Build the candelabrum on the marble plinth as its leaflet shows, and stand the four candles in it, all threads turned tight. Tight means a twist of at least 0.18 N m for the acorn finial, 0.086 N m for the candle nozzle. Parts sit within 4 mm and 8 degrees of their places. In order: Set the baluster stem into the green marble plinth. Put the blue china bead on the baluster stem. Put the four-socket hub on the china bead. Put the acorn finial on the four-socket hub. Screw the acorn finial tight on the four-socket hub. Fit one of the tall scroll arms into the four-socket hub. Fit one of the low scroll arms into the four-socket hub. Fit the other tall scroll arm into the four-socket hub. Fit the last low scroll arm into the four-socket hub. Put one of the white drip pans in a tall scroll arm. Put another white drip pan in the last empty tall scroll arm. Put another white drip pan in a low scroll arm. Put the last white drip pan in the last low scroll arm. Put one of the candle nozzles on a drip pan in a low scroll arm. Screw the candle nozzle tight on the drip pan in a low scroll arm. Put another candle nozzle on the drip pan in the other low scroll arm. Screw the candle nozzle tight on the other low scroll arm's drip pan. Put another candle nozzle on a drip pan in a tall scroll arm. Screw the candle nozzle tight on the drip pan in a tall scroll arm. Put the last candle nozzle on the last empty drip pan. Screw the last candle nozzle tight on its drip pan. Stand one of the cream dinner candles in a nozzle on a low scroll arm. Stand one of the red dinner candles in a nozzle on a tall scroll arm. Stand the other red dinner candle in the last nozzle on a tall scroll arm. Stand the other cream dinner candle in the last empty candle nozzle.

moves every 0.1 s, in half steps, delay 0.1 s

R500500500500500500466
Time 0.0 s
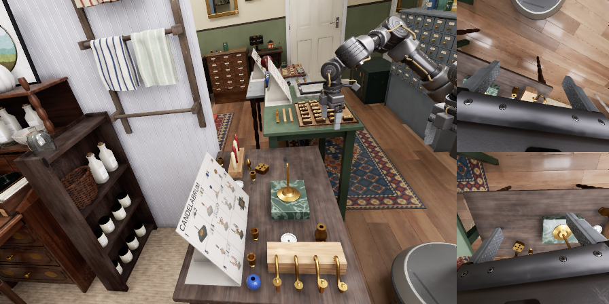C531 R588620486500600500509500400110e645548512 L636610399500600500509500400110e679527346

R513502498500492500500
R530504493500482500500
R557506488500466500500
R580508484500450500500
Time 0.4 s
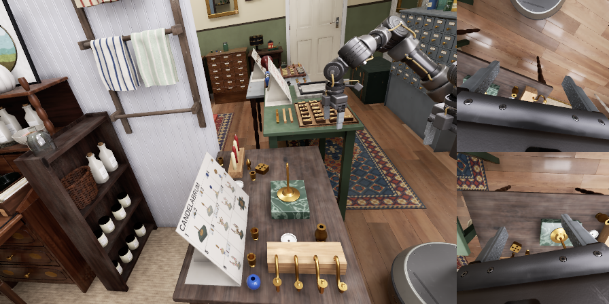C531 R591620485500600500517500401086e647548514 L635610399500600500509500400110e679527346

R604512479500436500500e549490554
R617514475500428500500e553490555
R625514474498424500500e554492551
R625514474498424498500e548496546
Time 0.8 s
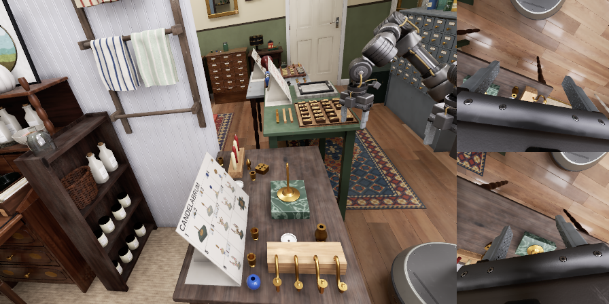C531 R609623481499600500552501415076e655546524 L636610399500600500509500400110e679527346

R616514477500428498500e540496534
R604514479500434498500e523508531
R583512483500448498500e509514526
R559508487498462498500
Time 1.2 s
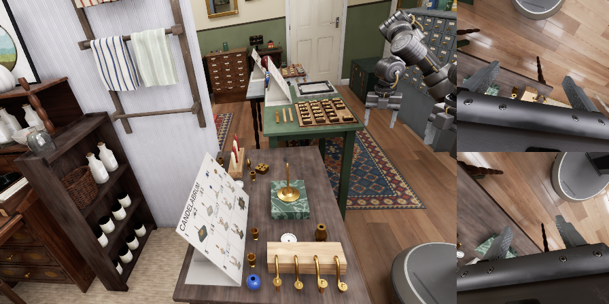C531 R634626477499600500589501454076e664545532 L636610399500600500509500400110e679527346

R534504492498478498500
R515500497
R504500499
hold
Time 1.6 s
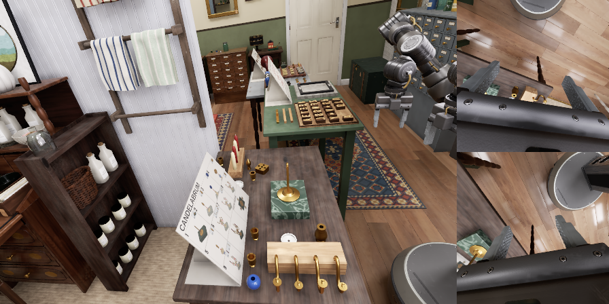C531 R640626475500600500594500466076e665547534 L636610399500600500509500400110e679527346

hold
B500500499
B500500491
B500500478
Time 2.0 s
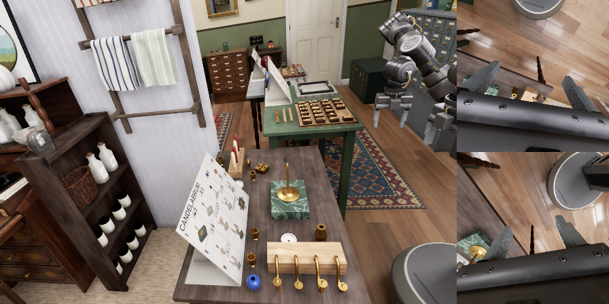C531 R640626475500600500594500466076e665547534 L635610400500600500509500400110e679527346

B500500462
R501500504 B500500449
L501500504 B500500438
B500500429
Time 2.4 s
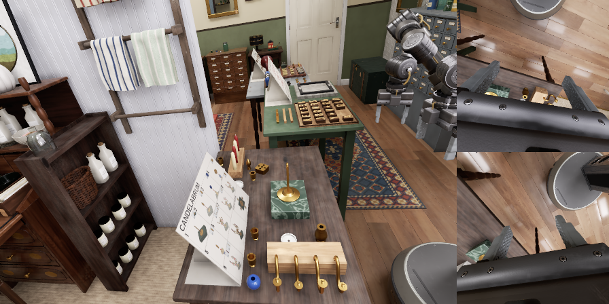C531 R648626486500600500589500455076e676547540 L634610411500600500497500400110e672527352

R502500500 B500500424
B500500423
B500500424
B500500429
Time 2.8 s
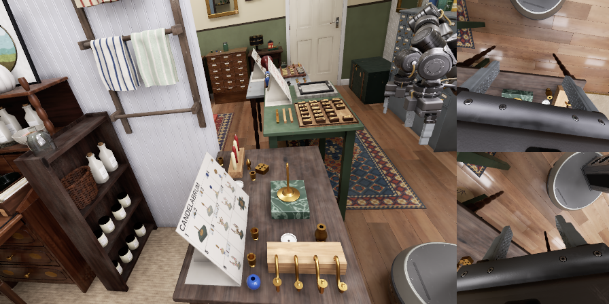C531 R664627502500600500578500437076e703547549 L635610432500600500476500403110e659527366

B500500436
B500500447
B500500460
B500500474
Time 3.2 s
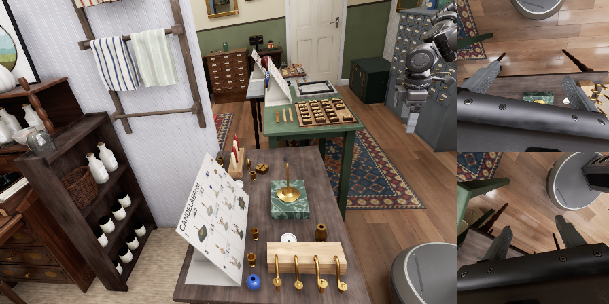C531 R679627512500600500567500426076e728547552 L638610447500600500460500408110e651527380

R498500498 B501500488
R496500497 L499500496 B505500498
B514500501
L496500499 B525500501
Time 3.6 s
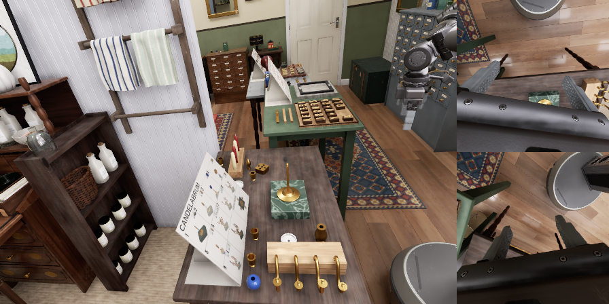C531 R682626514500600500563500422076e734547552 L639610451500600500456500410110e649527384

B536500500
B546500500
B554500500
B560500500
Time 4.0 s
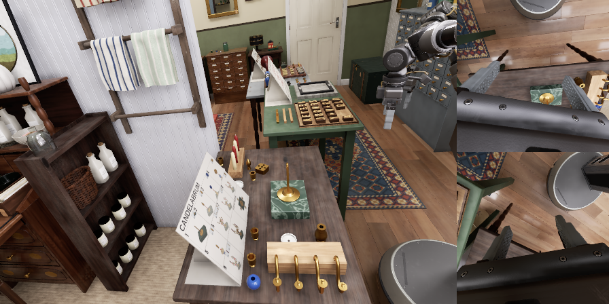C531 R668627521500600500563500422076e721547558 L624610459500600500456500410110e636527390

B565500500
B569500500
B571500500
B570500500
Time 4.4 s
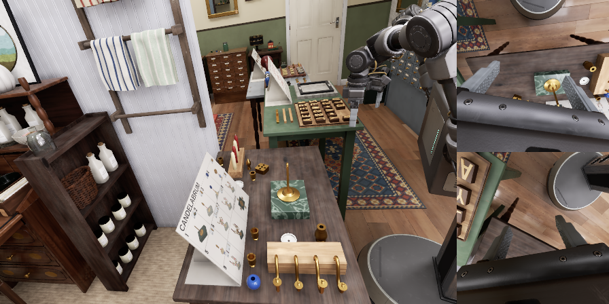C531 R643627533500600500563500422076e697547570 L599610471500600500456500410110e612527401

B570500500
B566500500
B561500500
B555500500
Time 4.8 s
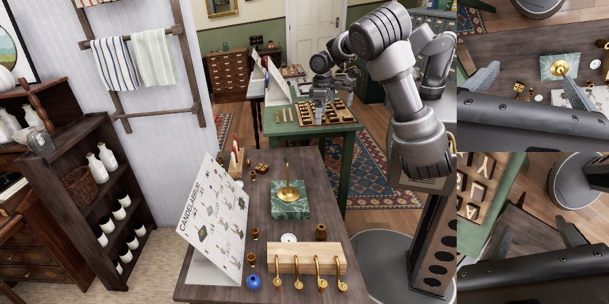C531 R617627546500600500563500422076e671547582 L574610483500600500456500410110e587527414

B547500499
B538500499
B528500500
B517500500
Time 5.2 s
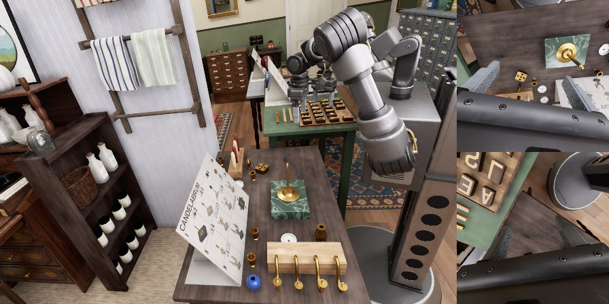C531 R600627554500600500563499422076e653547591 L557610492500600500456500410110e568527423

B507500501
B501500507
B499500520
B500500534
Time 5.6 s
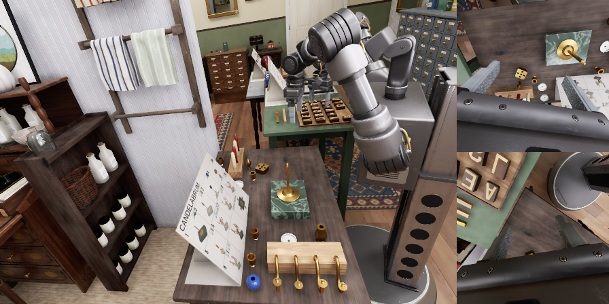C531 R597627555500600500563500423076e649547593 L554610492500600500456500410110e564527425

R494500497 B500500546
L494502497 B500500557
B500500566
B500500573
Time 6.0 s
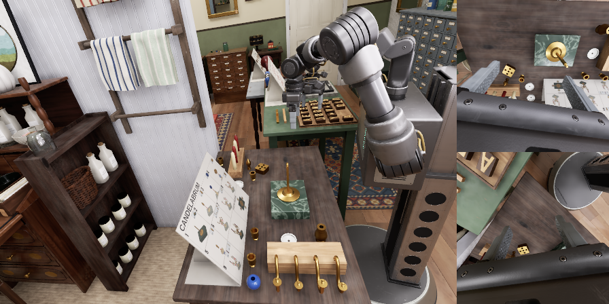C531 R584627547500600500574500433076e632547592 L550610478500600500470500405110e569527415

B500500576
B500500580
R498500500500498500500 L500500498 B500500580
B500500578
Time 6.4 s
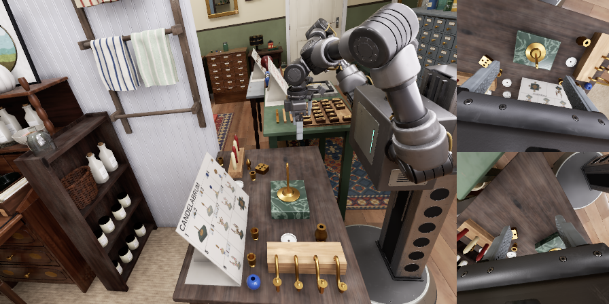C531 R566627531500600500587500451076e604547586 L549610457500600500492500400110e581527399

B500500573
B500500565
B500500556
R502500502 B500500546
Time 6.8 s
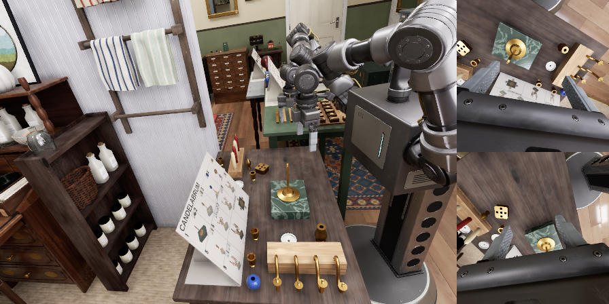C531 R553627513500600500595500470076e578547574 L552610437500600500512500401110e595527387

L500500502 B500500534
B500500520
R502500502500502500500 L499498504
R501500504
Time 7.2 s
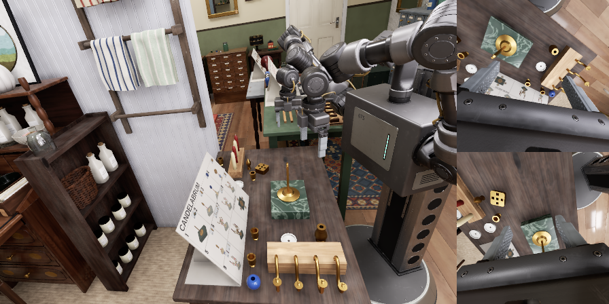C531 R549627505500600500598500479076e566547567 L554610429500600500521500402110e603527382

hold
hold
hold
L500518488505490497460
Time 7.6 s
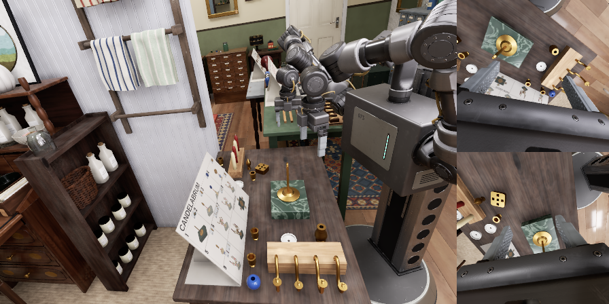C531 R549627506500600500598500478076e566547567 L554610430500600500521500402110e603527382

L500540478511480494460
L499570459518468489460
L498590445523458486460
L498606435528448481500
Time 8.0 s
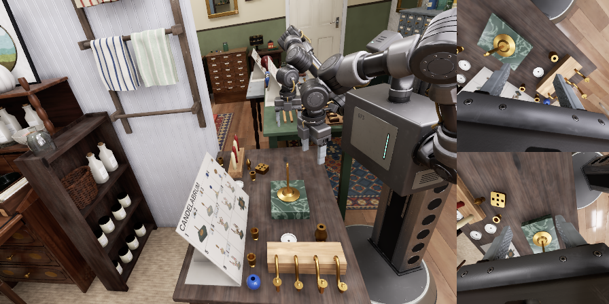C531 R549627506500600500597500478076e566547567 L554620424504600509536507407071e598531373

L500612433529444477500e453592371
L500616433527444473500
L500614433526446470500e470618378
L498614433524448468500e478636380
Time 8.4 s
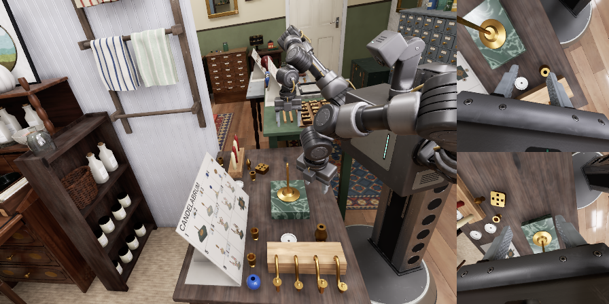C531 R549627505500600500598500478076e566547567 L553642411513594531570514430050e588549348

L500612433523450466500e488648388
L500602443518458467500e496630414
L503588460513466472500
L506566489507480485500
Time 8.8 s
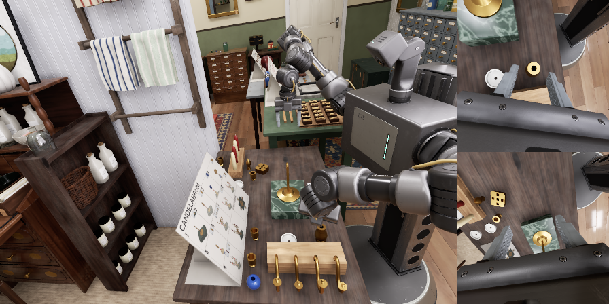C531 R549626505500600500597500478076e566547567 L553664398521584550590503457050e585577326

L508546510503492494500
L506524513
L501508506500500500500
hold
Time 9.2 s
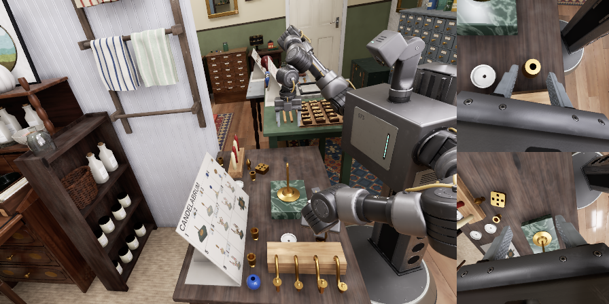C531 R549627505500600500597500478076e566547567 L555672399521582554593500463050e584586323

L500498500
hold
hold
L503508505
L506518511
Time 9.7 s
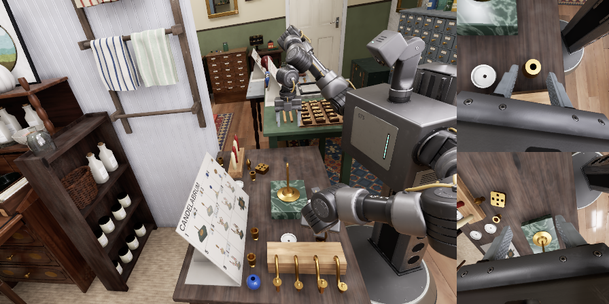C531 R549627505500600500598500478076e566547567 L555672399521582554593500463050e583586323

L509528518
L508532522
L509530520
L505524515500500500468
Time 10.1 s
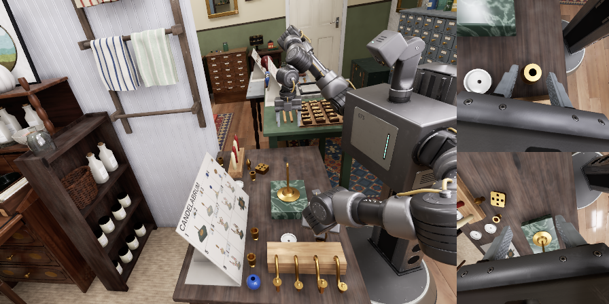C531 R549627505500600500598500478076e566547567 L556678403521582553593500463050e581589324

L504514509
hold
hold
hold
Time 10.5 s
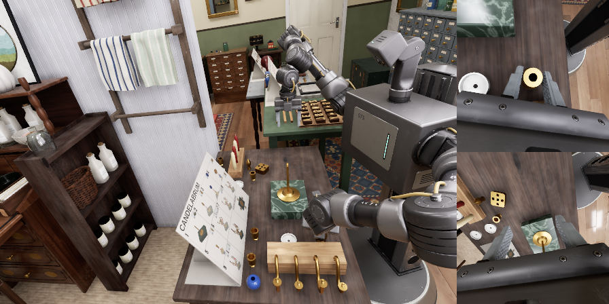C531 R549627505500600500598500478076e566547567 L557680404522582553593500463029e579592325

hold
L500496500
L500482500
L500460502
L495436515
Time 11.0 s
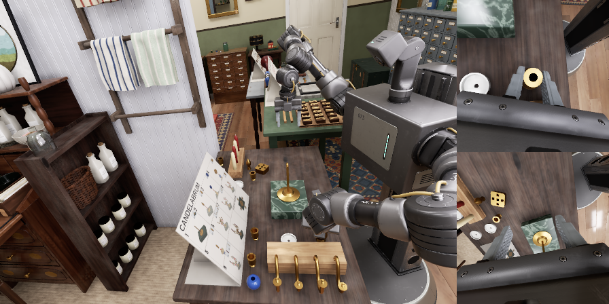C531 R549627505500600500598500478076e566547567 L557678404522582553593500463029e579591325

L488420534e500446522
L480408555
L475404569
L474402576500500500500
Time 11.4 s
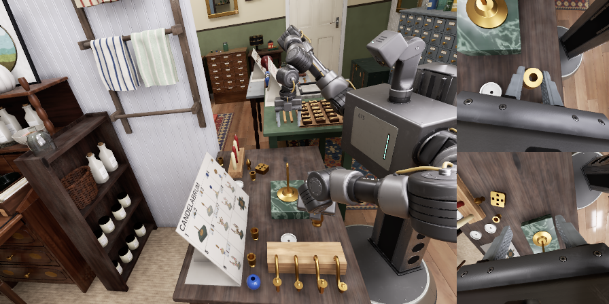C531 R549627505500600500598500478076e566547567 L554662412522582553593500463029e580581328

L473402578
L471404582
L470408586
L469412588e480452574
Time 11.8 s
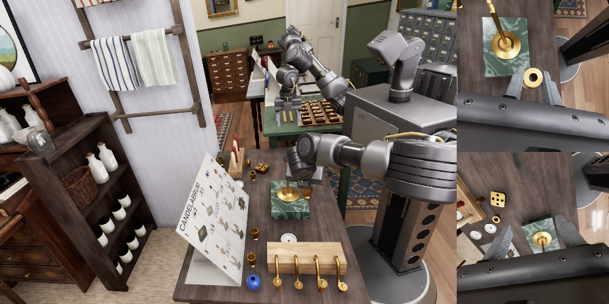C531 R549627505500600500598500478076e566547567 L548643428522582553593500463029e575571339

L469418590
L467424591
L469432592
L471452578
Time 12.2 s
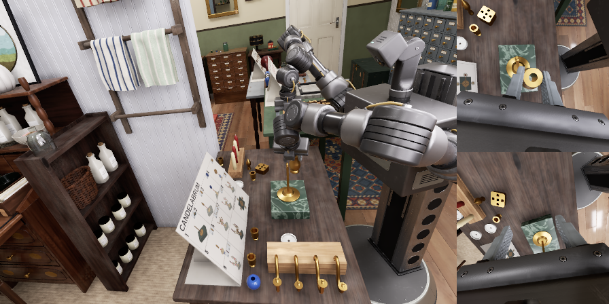C531 R549627505500600500598500478076e566547567 L542627446522582553593500463029e571563355

L478474561
L488502534
L494520513
L498520500
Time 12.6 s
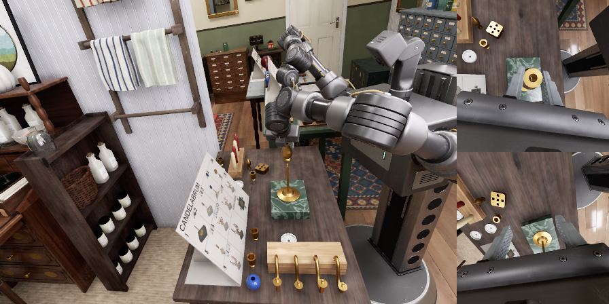C531 R549627506500600500597500478076e566547567 L538624457522582553593500463029e567561367

hold
hold
hold
hold
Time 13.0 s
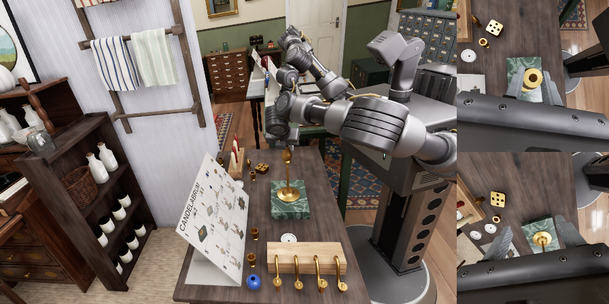C531 R549627505500600500598500478076e566547567 L538626457522582553593500463029e566562367

hold
L502506500498500502500
L502516500496500501500
L502524502
L502528502
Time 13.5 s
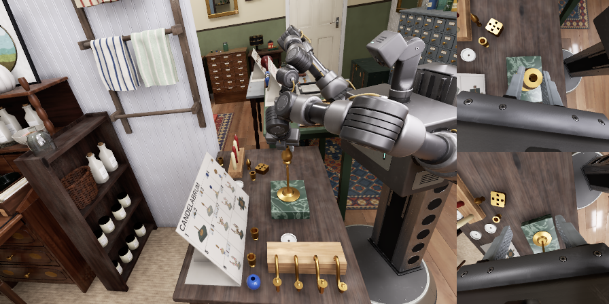C531 R549627505500600500597500478076e566547567 L538627457521583552593500463028e566562368

L502532500
L500538498
L500550498
L500564500
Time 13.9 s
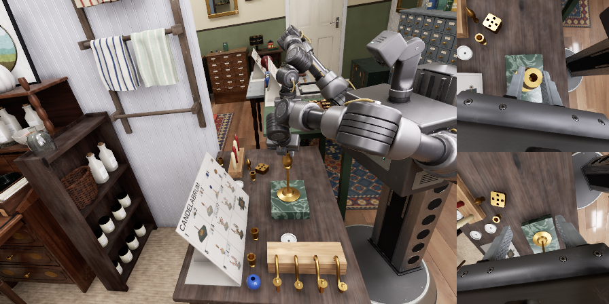C531 R549627505500600500597500478076e566547567 L538634457521583552593499463028e564565368

L502576500
L500578500
L500580498
L500576500
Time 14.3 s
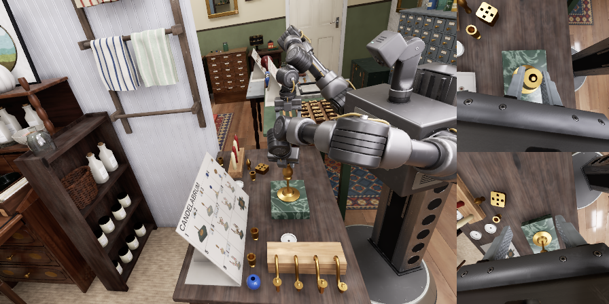C531 R549627505500600500598500478076e566547567 L538648457521583552593500463028e560573368

L500562500
L500546500
L500532500e493514503
L502524500e495508503
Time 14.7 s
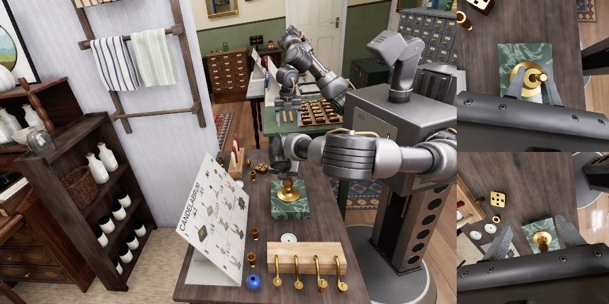C531 R549627505500600500598500478076e566547567 L538660457521583552593499463028e556581368

L500512500
hold
hold
hold
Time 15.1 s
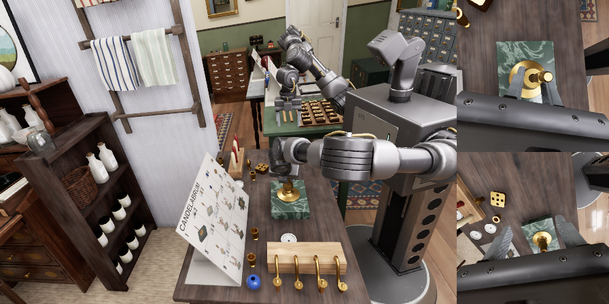C531 R549627505500600500598500478076e566547567 L538664457521583552593500463028e555582369

L500500500500500500500
hold
hold
hold
L500498500
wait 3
L500498500500500500514
L500500500
hold
hold
